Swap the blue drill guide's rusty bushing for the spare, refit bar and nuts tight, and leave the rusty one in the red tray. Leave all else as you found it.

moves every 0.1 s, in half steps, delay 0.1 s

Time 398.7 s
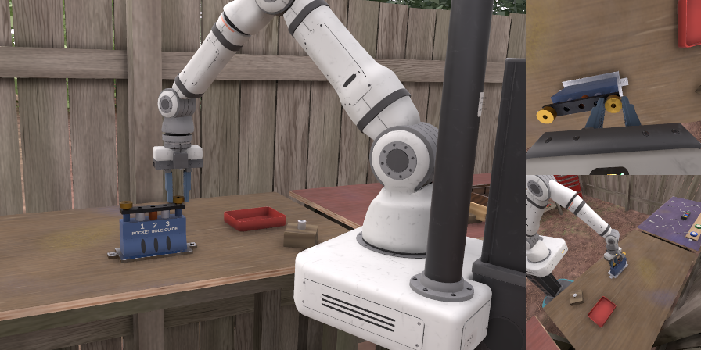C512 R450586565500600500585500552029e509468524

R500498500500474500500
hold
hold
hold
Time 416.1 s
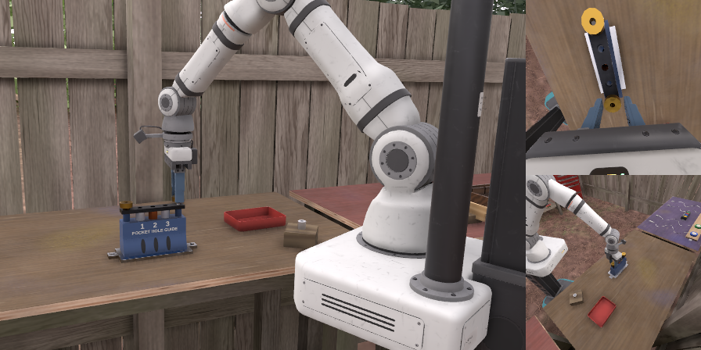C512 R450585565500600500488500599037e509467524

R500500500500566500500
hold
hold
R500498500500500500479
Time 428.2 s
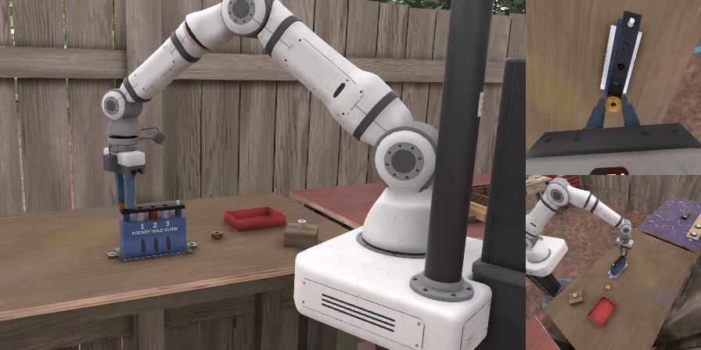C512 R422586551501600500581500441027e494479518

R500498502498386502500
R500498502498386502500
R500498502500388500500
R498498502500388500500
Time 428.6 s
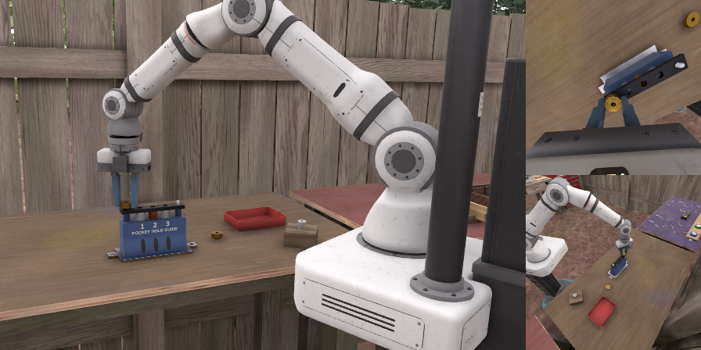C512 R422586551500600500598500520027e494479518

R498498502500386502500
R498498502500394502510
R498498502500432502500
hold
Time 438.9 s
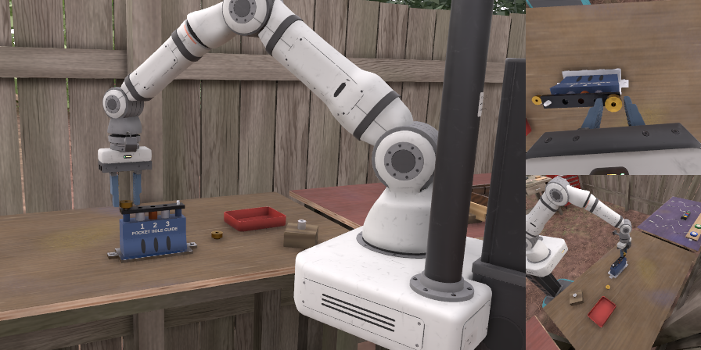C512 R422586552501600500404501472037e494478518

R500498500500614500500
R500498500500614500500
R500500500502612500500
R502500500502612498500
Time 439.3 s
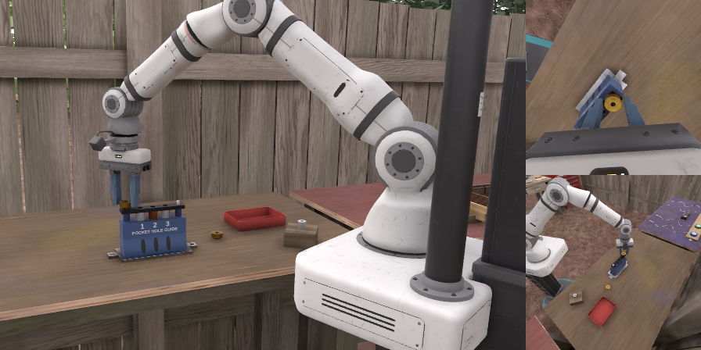C512 R422586552500600500415500553037e494478518

R502500500500614498500
R500500500500614500500
R500500500502614500500
R500498500502606500500
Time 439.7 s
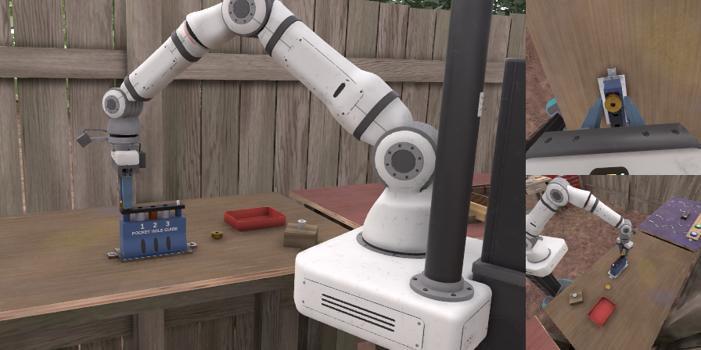C512 R422586552500600500482501598037e494478518

R500500498500568500500
R500500500500526500500
hold
R500498500500500500479
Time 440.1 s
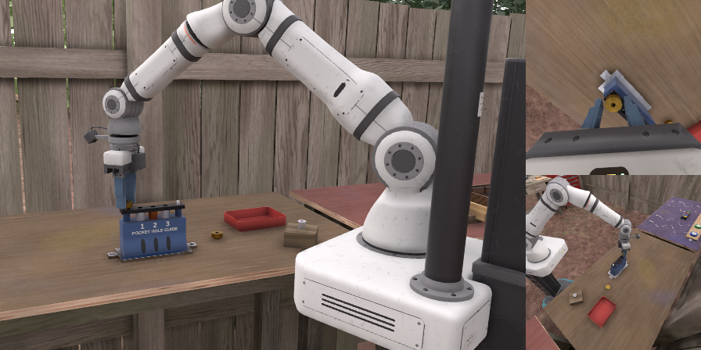C512 R422586552500600500523500597037e494478518

hold
hold
hold
hold
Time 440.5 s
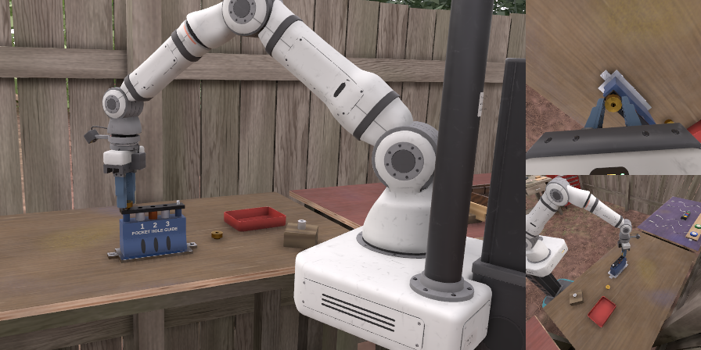C512 R422586552500600500523500597029e494478518

hold
R500500500500492500500
R500500500500452500500
R500500500500410500500
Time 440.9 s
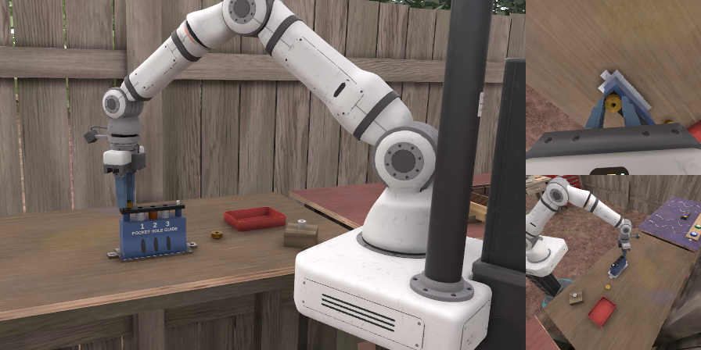C512 R422586552500600500517500599028e494478518

R500500500500390500500
R500500500500388502500
R500500500498386502500
R500500500498386500500
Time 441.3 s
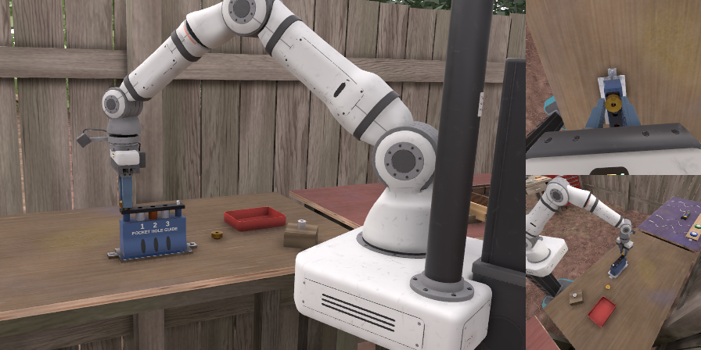C512 R422585552500600500442500581028e494478518

R500500500500386500500
R500500500500386500500
R500500500498386500500
R500500500498386500500
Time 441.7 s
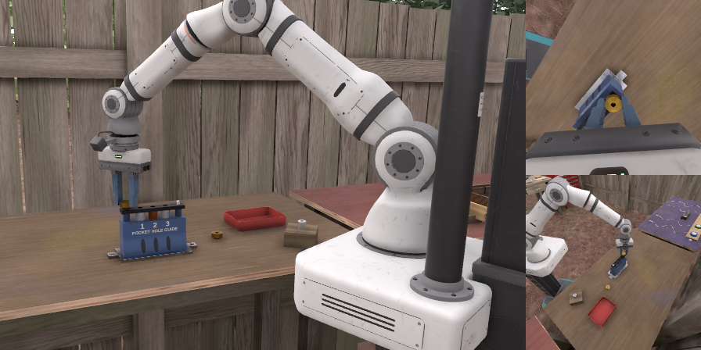C512 R422585552500600500401500511028e494478518

R500500500498386502500
R500500500500386502500
R500500500500386502500
R500500500498386500500
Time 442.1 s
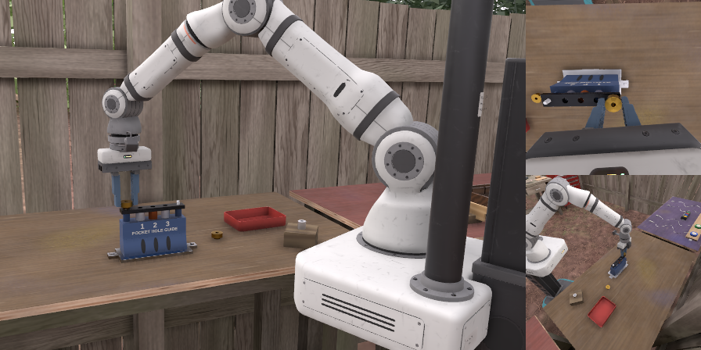C512 R422585552500600500425500433028e494478518

R500500500498386500500
R500500500498386502500
R500500500498386502500
R500500500498386500500
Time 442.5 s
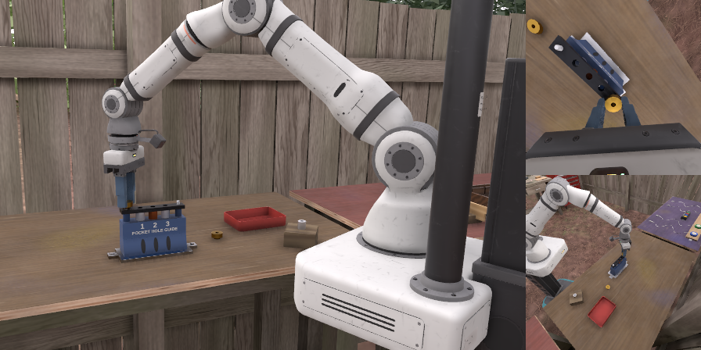C512 R422585552500600500499500400028e494478518

R500500500498386500500
R500500500498386500500
R500500500498386500500
R500500500500384500500
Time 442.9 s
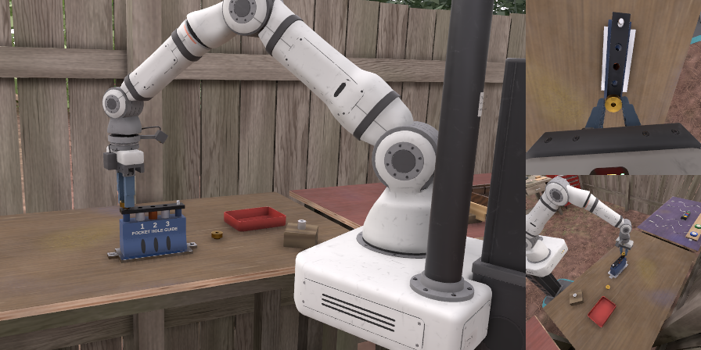C512 R422585552500600500574500433028e494478518

R500500500498384500500
R500500500498386500500
R500500500500386502500
R500500500500386502500
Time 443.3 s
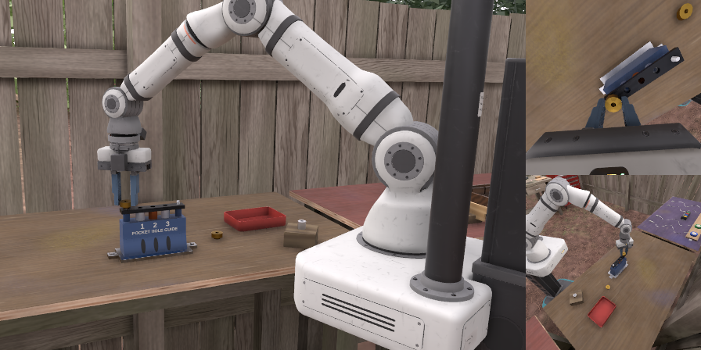C512 R422585552501600500599500510028e494478518

R500500500498386500500
R500500500498394500510
R500500500500432502509
R500500500500474502500
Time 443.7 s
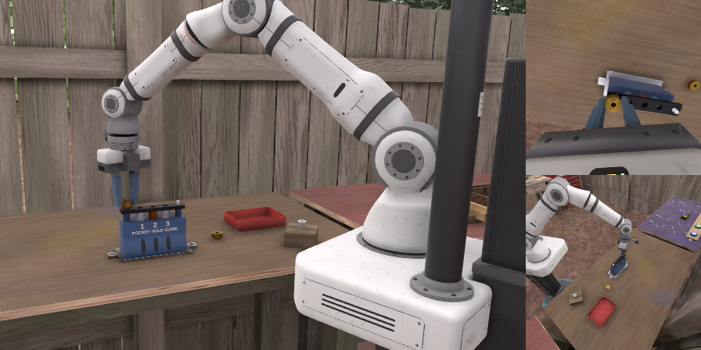C512 R422585552501600500564499577028e494478518

hold
hold
hold
R500498500500548500500
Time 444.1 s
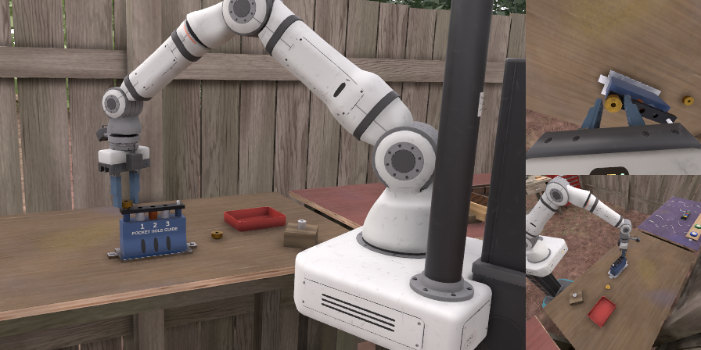C512 R422585552500600500560500580037e494478518

R500498500500594500500
R500500500500612500500
R502500500500612498500
R502500500500614498500
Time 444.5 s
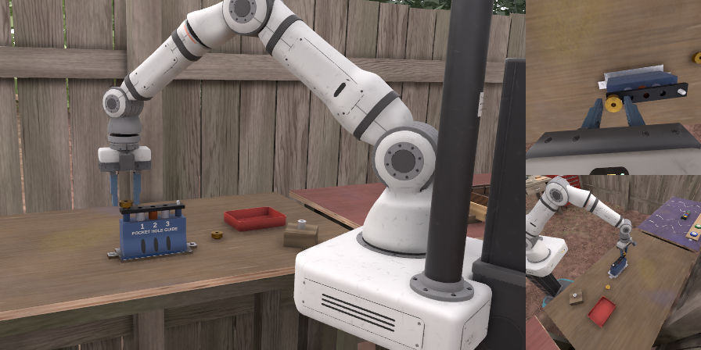C512 R422585552500600499598500518037e494478518

R500500500502614498500
R500500500502614500500
R500498500502614500500
R500498500500614500500
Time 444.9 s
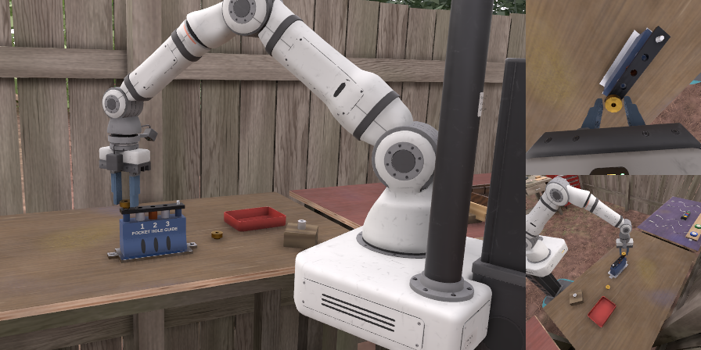C512 R422585552500600500579500439037e494478518

R500500500500614498500
R500500500500614498500
R500500500500614500500
R502498498502614500500
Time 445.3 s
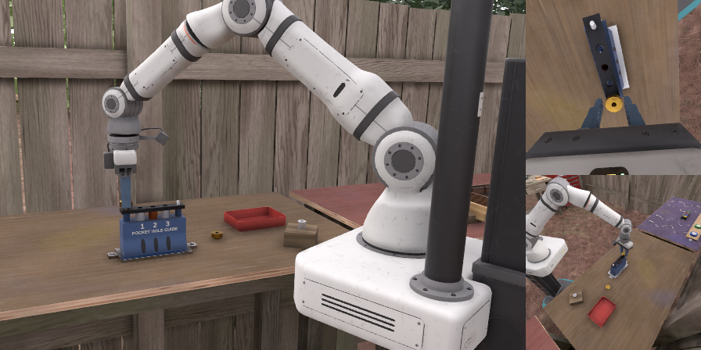C512 R422585552500600500508500400037e494478518

R502498500502614498500
R500500500500614500500
R500502500500614500500
R500500500500614500500
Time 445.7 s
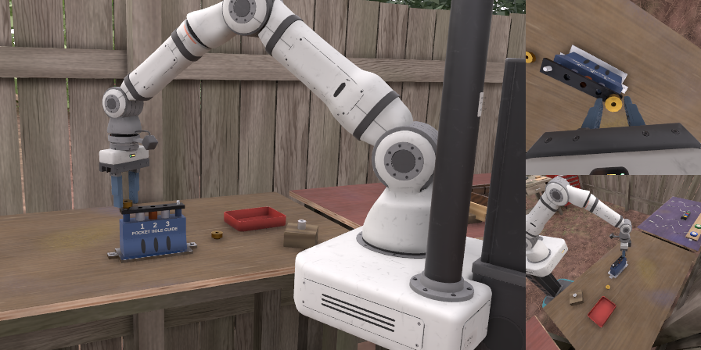C512 R422585552500600500431500427037e494478518

R500498498500614498500
R500498500500614498500
R500500500502614500500
R500500500502614500500
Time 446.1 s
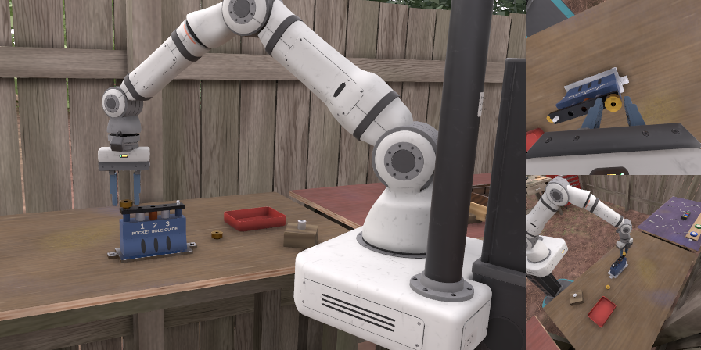C512 R422585552500600500400500503037e494478518

R500500498500614500500
R500500500500614500500
R502500500502614498500
R502498500502614498500
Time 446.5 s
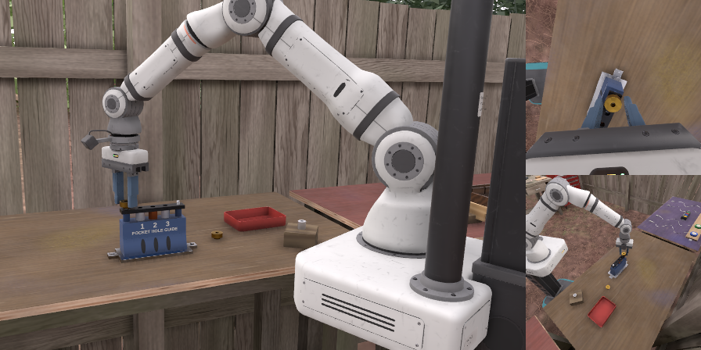C512 R422585552500600500435500576037e494478518

R500498500500614500500
R500500500500614500500
R500500500502606500500
R500500500502568500500
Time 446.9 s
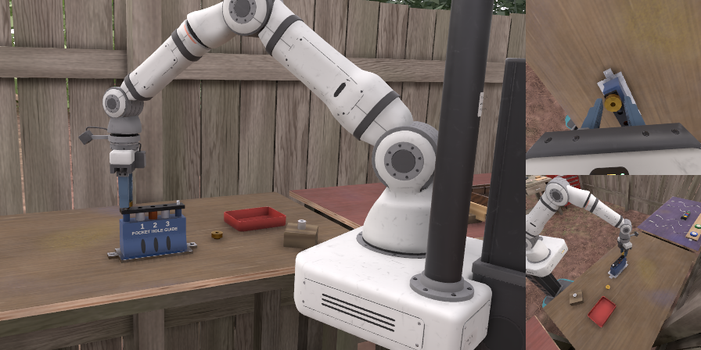C512 R422585552500600500511500599037e494478518

R500498500500526500500
hold
R500500500500500500479
hold
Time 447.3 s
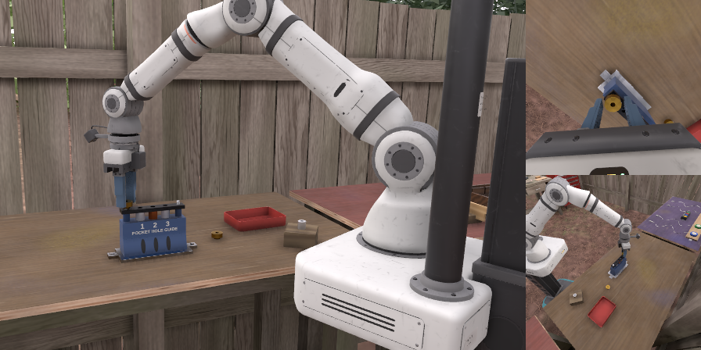C512 R422585552500600500523500597037e494478518

hold
hold
hold
hold
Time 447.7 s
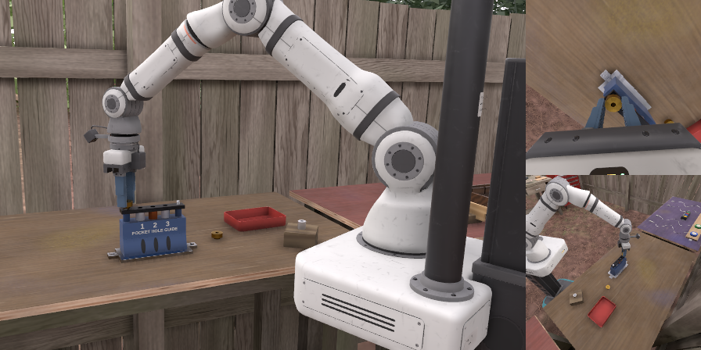C512 R422585552500600500523500597028e494478518

R500500500500492500500
R500500500500452500500
R500500500500410500500
R500500500500390500500
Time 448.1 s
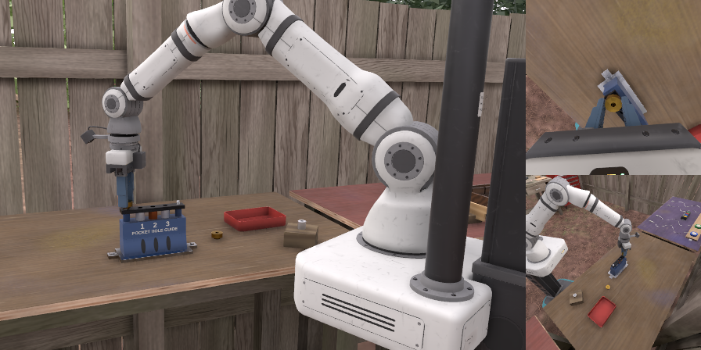C512 R422585552500600500489500599028e494478518

R500500500498388500500
R500500500498386502500
R500500500498386502500
R500500500498386500500
